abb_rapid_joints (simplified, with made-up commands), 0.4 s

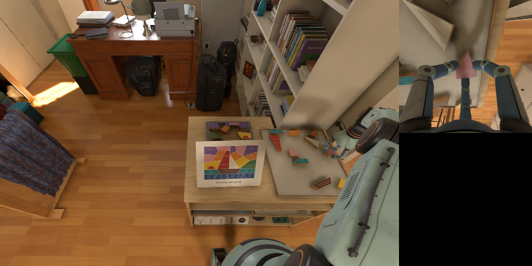R joints 43 72 47 5 57 75, 483 -471 50, 0 1 -100, -51 -86 -1, 32, tips 0 -24 146, 20 12 146, -21 12 146. Torso joints 314. Base. Camera 43 209 798, 60 -1 -80, -1 -100 0
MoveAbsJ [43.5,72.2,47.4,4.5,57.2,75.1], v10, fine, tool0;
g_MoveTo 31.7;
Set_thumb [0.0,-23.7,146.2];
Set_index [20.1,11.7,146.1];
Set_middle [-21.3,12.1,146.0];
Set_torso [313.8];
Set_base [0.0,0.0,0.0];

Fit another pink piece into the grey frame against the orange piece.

MoveAbsJ [37.4,63.6,60.4,3.9,52.6,58.8], v300, fine, tool0;
g_MoveTo 16.7;
Set_thumb [0.0,-17.6,143.8];
Set_index [12.3,7.1,143.1];
Set_middle [-14.1,7.8,142.7];
Set_base [0.0,-0.2,0.0];
